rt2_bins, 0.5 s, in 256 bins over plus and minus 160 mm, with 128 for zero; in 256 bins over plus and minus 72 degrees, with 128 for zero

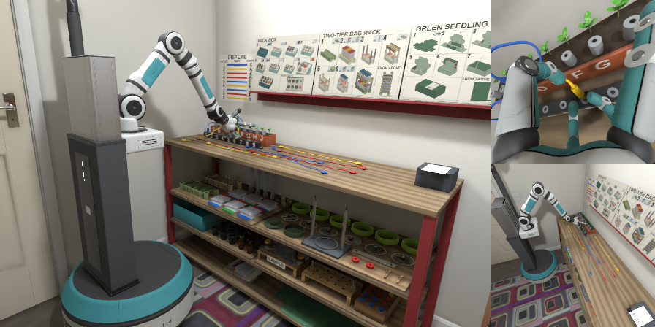R 733 -12 853, 85 13 -52, -50 -13 -85, 47, tips 0 -32 133, 113 -37 129, 18 26 133, -18 25 132, -113 -37 129. Base. Camera -622 -1312 1173, 71 65 -27, 68 -74 2

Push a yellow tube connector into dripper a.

0 135 130 139 132 132 125 196 128 134 128 128 128 128 126 125 128 130 125 128 128 128 128 128 128 128
